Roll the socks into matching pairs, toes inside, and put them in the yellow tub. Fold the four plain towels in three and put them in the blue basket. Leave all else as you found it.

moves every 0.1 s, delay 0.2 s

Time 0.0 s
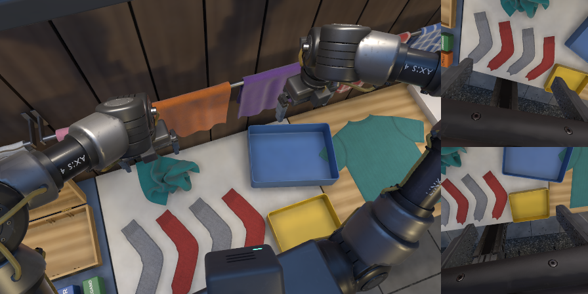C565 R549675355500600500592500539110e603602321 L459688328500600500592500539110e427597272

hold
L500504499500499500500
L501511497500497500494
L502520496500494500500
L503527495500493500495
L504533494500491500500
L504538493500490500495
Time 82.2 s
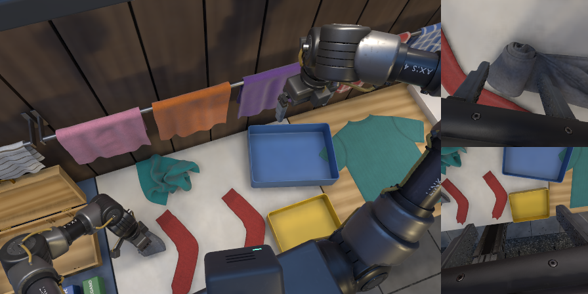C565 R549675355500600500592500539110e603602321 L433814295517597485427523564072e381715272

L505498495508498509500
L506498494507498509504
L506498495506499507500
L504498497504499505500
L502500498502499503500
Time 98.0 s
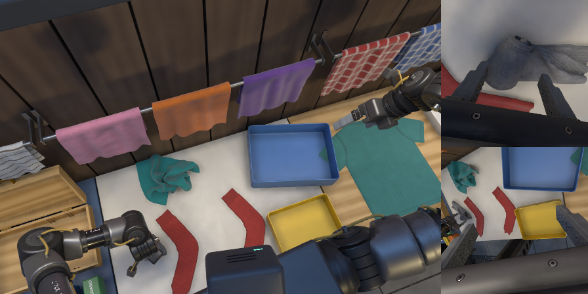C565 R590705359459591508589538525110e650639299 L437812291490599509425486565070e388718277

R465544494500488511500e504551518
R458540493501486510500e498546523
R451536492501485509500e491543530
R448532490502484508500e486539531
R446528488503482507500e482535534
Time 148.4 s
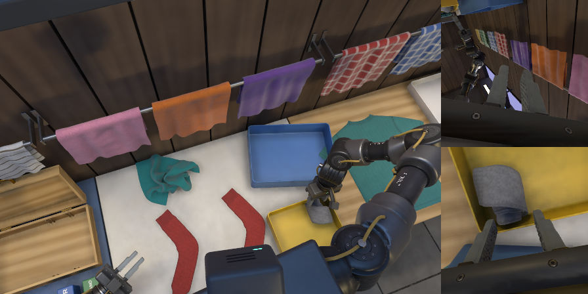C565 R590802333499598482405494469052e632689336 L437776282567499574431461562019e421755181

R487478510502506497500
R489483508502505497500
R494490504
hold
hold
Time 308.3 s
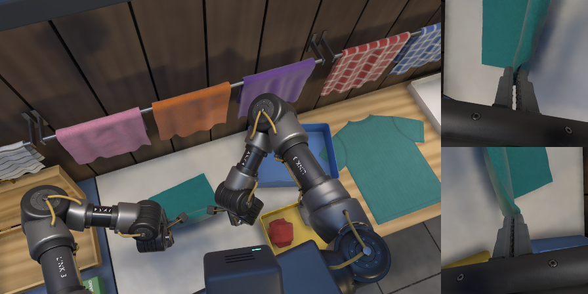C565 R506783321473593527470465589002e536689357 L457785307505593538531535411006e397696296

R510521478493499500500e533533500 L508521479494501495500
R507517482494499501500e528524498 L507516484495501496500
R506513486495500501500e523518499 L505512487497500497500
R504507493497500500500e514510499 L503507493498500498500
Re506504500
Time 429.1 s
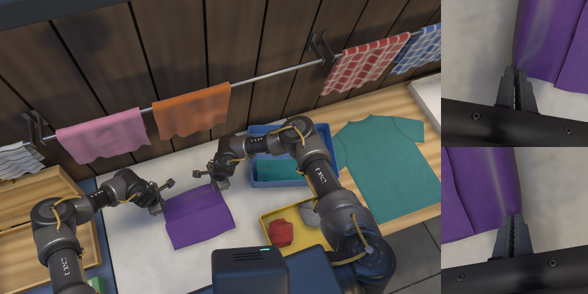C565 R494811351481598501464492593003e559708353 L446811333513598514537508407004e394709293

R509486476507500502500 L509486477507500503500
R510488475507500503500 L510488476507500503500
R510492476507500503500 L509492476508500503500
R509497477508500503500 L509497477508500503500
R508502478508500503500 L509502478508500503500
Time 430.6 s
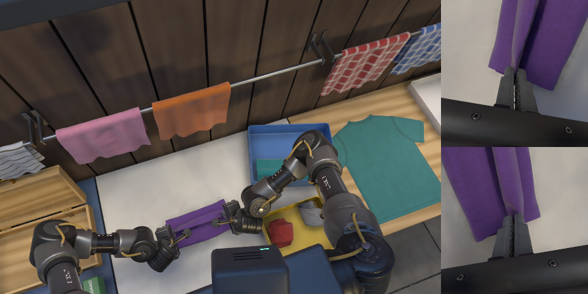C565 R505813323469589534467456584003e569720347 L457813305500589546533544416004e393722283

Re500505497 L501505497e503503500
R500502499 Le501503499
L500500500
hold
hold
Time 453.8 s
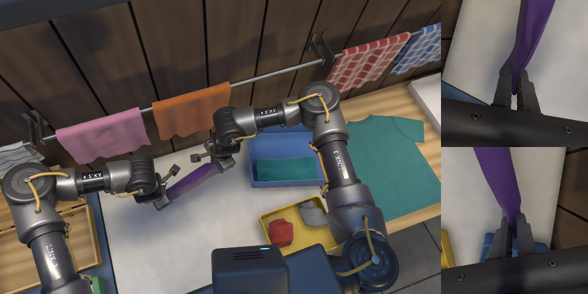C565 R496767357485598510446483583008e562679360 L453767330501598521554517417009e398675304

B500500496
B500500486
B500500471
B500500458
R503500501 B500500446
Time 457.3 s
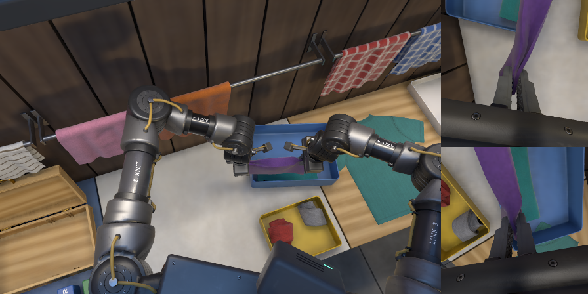C565 R573762361494598520497480598008e625675316 L522762359511597521504520402008e459672353

R525484539504501498500 L525484538504501500500
R525485538504501498500e494488503 L525484537504500500500
R523486534504501499500 L523486533504500499500
R520487531503500499500 L520487530504500499500
R515490524503500499500 L515490525
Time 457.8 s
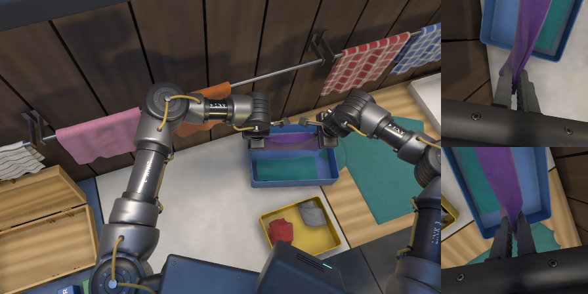C565 R584756379497597525497475597008e624671317 L533756377512596526503525403008e469668351

R511492519 L511492519502500500500
R506496510502501499500 L506495510502500500500
L503498503
hold
hold
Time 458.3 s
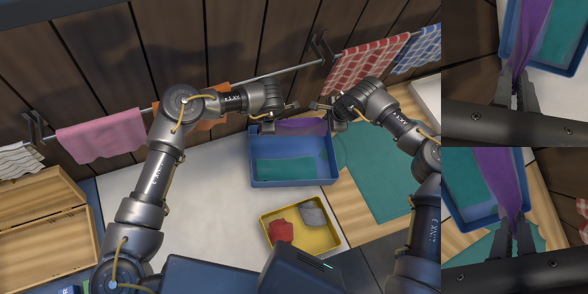C565 R591751390499596529497471596008e620669318 L541751388513595529504529404008e477666350

hold
hold
R500504500e500503500 L500504500e501503500
R500510500e500509500 L500510500e500509500
R500517499e500516500 L500517500e500516500
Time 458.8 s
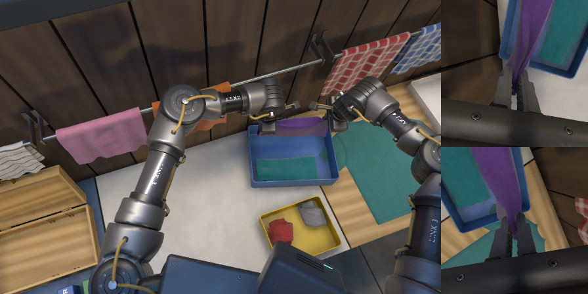C565 R591751390499596530497470595008e620669318 L541751388513595529504529404008e477666350

R500523500e500521500 L499523500e500521500
R500527500e500525500 L499527500e500525500
R500526501e500526500 L500526500e500525500
R500524500e500525500 L500524500e500525500
R500523500e500524500 L500523500e500524500
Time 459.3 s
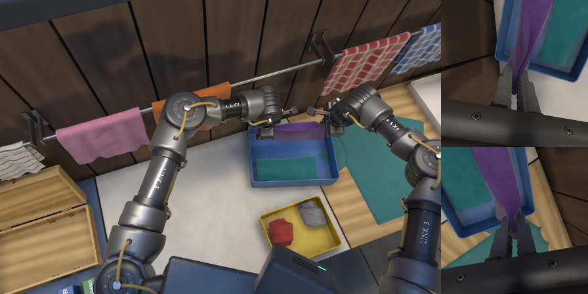C565 R591762390499596529497471596008e620680318 L541762388513595529504529404008e477677350

R500522499e500523500 L500522500e500523500
R500520500e500521500 L500520500e500521500
R500521500e500521500 L500521500e500521500
R500520500e500521500 L500520499e500520500
R500520500e500521500 L500520499e500520500
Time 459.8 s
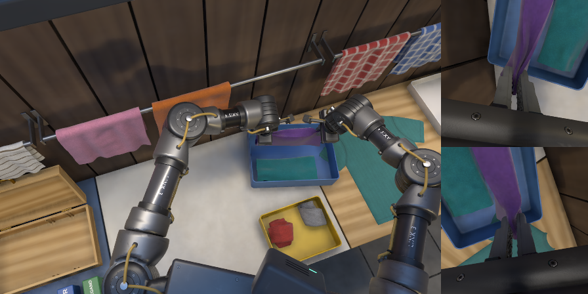C565 R591772390499596529497471596008e620689318 L541772388513595529504529404008e477686350

R500519500e500520500 L500519500e500520500
R500519499e500520500 L500519500e500520500
R500519500e500519500 L500519500e500519500
R500519500e500519500 L499519500e500518500
R500519500e500520500 L499519500e499519500
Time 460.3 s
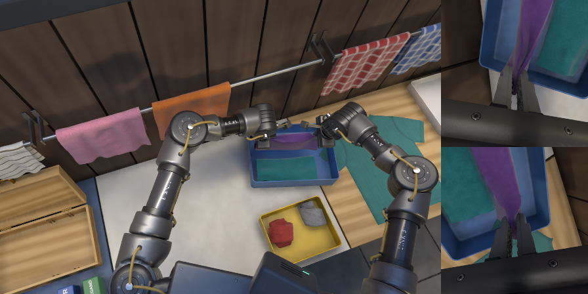C565 R591782390499596529497471596008e620699318 L541782388513595529504529404008e477697350

R500516499e501518500 L500516500e499518499
R500510499e500512500 L500510500e498514500
R500504500e500506500 Le500506500
hold
hold
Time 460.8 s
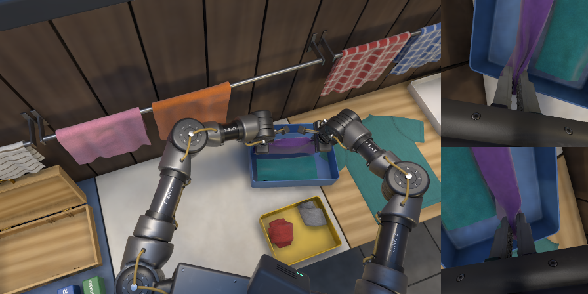C565 R592791390499596529497471596008e620708318 L541791388513595529504529404008e477706350

hold
hold
hold
hold
hold
hold
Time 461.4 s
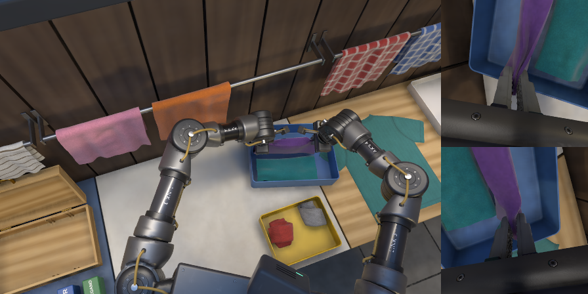C565 R592791390499596529497471596008e620708318 L541791388513595529504529404008e477706350

hold
hold
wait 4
R500500506501499500500 L500501506502500500500
R500501513503499500500 L500501513503500501500
R500502520504500500500 L501502520505500501500
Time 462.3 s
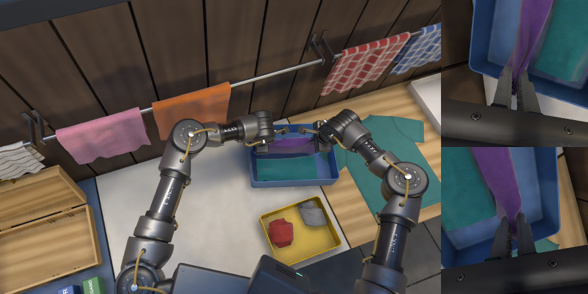C565 R592791390499596530497470595008e620708318 L541791388513595529504529404008e477706350

R501503523505500500500 L501503524506500501500
R500503524505500500500 L501504524506500501500
R500503521505500500500 L500503521505499501500
R500504516 L500504516
R500505512502500500500 L499505513502500500500
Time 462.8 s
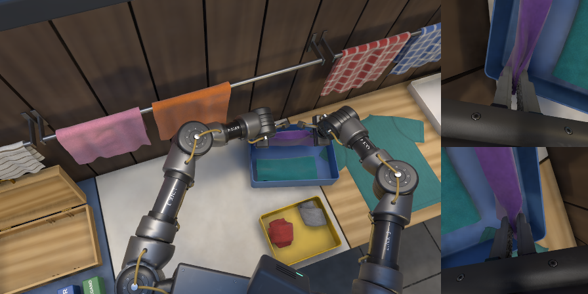C565 R592792399498594535496465594008e615711320 L541792397511593536503536407008e481708349

R499507510502500500500 L500507510502500500500
R500508509 L499507509502500500500
R500509507 L500509506
R500510504 L500510504
R500513500 L500513501
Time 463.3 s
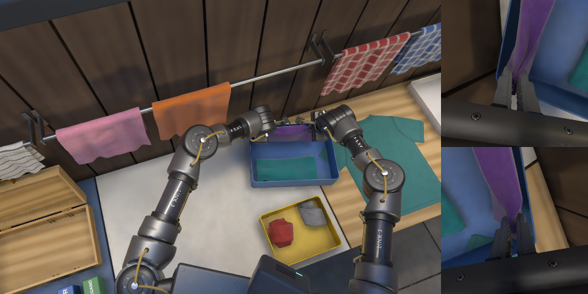C565 R592796406498592538496462592008e608715323 L541796404511591539504539408008e484712348

R500515498500500500500 L500515498500500500500
R500518495498500500500 L500518495498500500500
R500519493497500500500 L500519493497500500500
R500517491496500500500 L501518491497500500500
R500516488496500500500 L500516488496500500500
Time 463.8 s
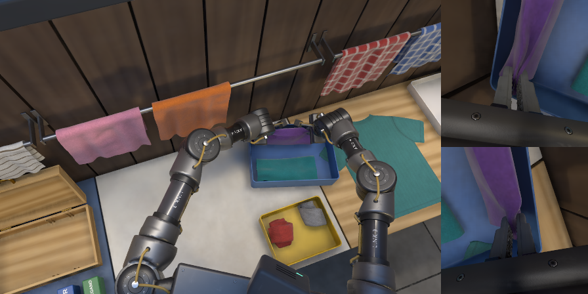C565 R592802406498593537496463593008e607719323 L541802404511592538504538407008e485716347

R501514486495500500500 L500514486495500500500
R501512486495500500500 L500512486495500500500
R501511487495500499500 L501511487495500499500
R500510488494500499500 L501510488494500499500
R500509489494500500500 L500509489494500500500
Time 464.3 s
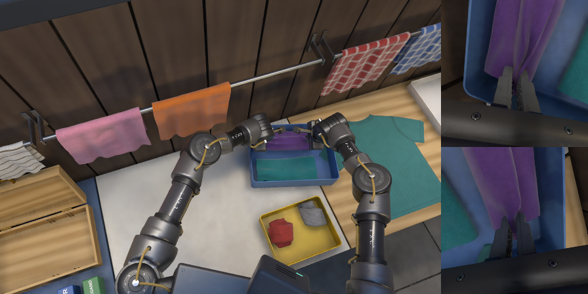C565 R592810400498595530496470595008e606723323 L541810398511594531504531405008e486721347

R500508489495500500500 L500508490495500500500e505501499
R500507491496500500500 L500507491496500500500
R501504493497500500500 L500504493497501500500
R500502496 L500502496
L500501498498500500500
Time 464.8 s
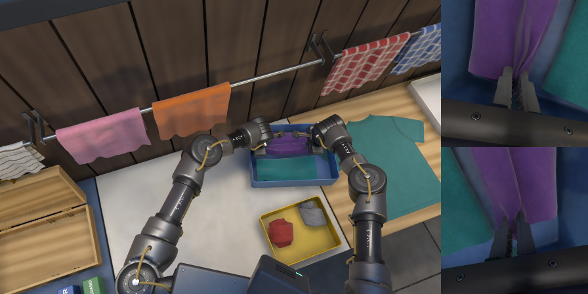C565 R592815395499598522495478598008e604725323 L542815393511597523504522403008e487723346

hold
hold
hold
R500502500498500500509 L500502500499500500508
R500505500497500499500 L500504501498500501500
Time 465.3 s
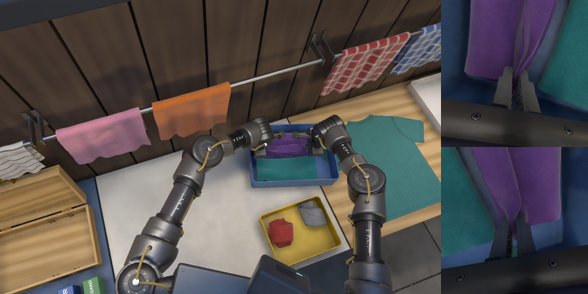C565 R592815394499598521495479598008e604725323 L542815392511597521504521402008e487723346

R500508500496500499500 L499507501497500502500
R500508500496500500506 L499508501496500502500
R500508500496501500500 L500507500496499502500
R499505500497500499515 L500505500497499501515
L500503499
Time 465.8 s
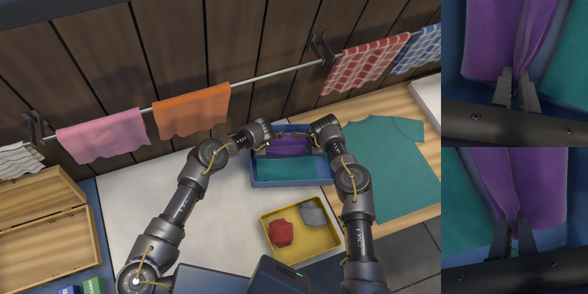C565 R592818394499599515495485599010e590731324 L541818392509598516504516401010e494727343

R500500500499500500507 L500501499499500500490
R501501499 L501501499499500500490
R501501498498500500500 L501501499498500500500
L500500498499500500507
R499500498499500500517 L500500498499500500518
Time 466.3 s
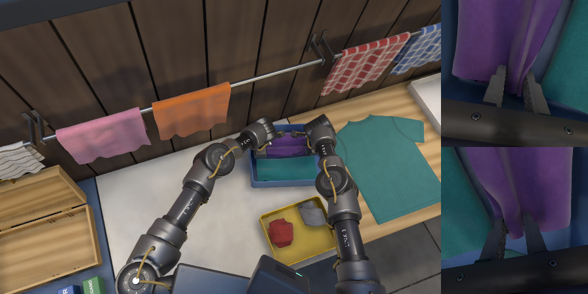C565 R592819394499599513495487599024e586733324 L542819392508599514504513401018e496728342

R500500498 L499500499
R500501498499500500518 L500500498499500500507
hold
R499500499499500500503 L500500499499500500503
R500500499
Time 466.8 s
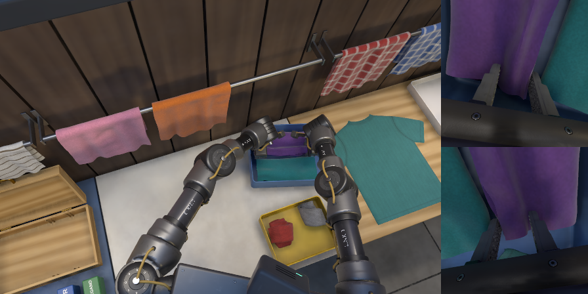C565 R592819393499599511495489599040e585733324 L542819391509599512504511401040e496728341

R500500499
hold
hold
R500500499
hold
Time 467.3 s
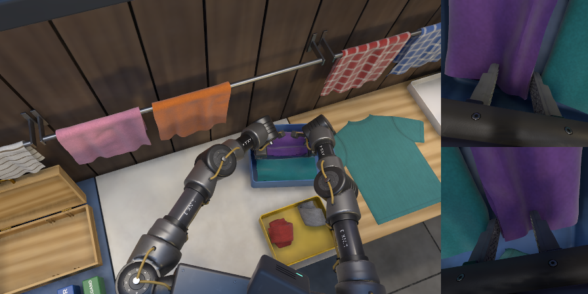C565 R592819393499599510495490599043e585733324 L542819391509599511504511401043e497728341

hold
hold
R500498500 L500498499
R500496500 L500496499501500500500
R500494499501500500500 L500494500501500499500
